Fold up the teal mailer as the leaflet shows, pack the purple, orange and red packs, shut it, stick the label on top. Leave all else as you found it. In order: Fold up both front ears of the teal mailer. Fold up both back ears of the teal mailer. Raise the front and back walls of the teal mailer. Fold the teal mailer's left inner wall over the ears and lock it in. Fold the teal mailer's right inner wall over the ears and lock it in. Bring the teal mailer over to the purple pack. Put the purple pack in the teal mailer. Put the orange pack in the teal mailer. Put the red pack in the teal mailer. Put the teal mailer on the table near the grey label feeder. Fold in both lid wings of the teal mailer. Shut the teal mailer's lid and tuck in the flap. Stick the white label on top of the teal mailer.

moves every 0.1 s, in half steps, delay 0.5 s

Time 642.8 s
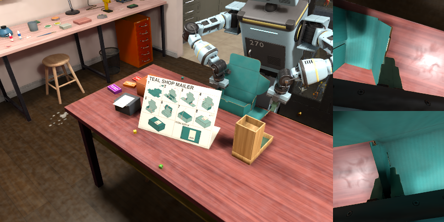C535 R578746638509599512575501434009e534659691 L643735576490599509575514435000e719651564

hold
hold
hold
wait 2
L498522504511500512500
L494540509522498526500
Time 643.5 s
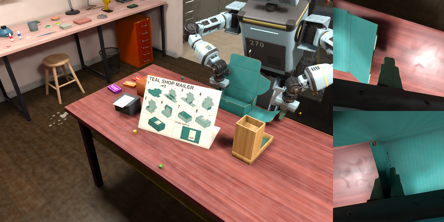C535 R578746637509599511575500434009e534659691 L651742569492599507575510435000e724652565

L485530517536498539500
L475506524544500550500
L469482526542500551500
L467466527537500547500
L465462526527500533500
L466472528514500517500
L467498527
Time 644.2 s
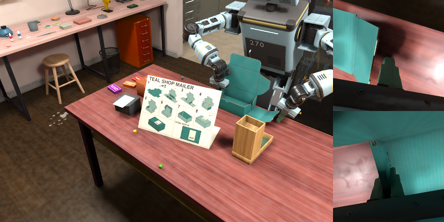C535 R578746637509599511575500434009e534659691 L649747572471592526570539441000e730658567

L476526521500500500500
L483536514496500493500
L488532511490500490510
L490508510490498490500
L490480510496498493530
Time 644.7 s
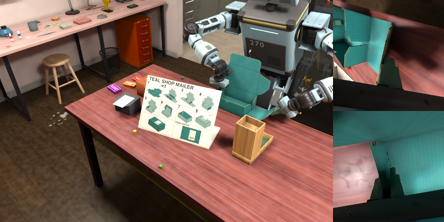C535 R578746638509599511575500434009e534659691 L640740579446570546553571454000e736665570

L484462516501500497500
L478456525504500499526
L470458535509500499500
L466464542509502496514
L462470547505502489500
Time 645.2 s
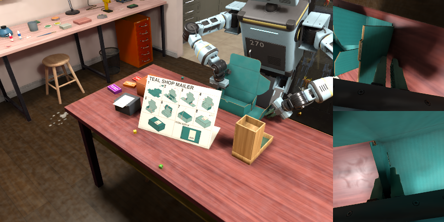C535 R578746638509599512575501434009e534659691 L636745582450576542558565451017e730667568

L460476551499502481500
L463484549492502474500
L464490546487504470490e409460484
L465496538485504471500e400462491
L466504532481506472490e401466497
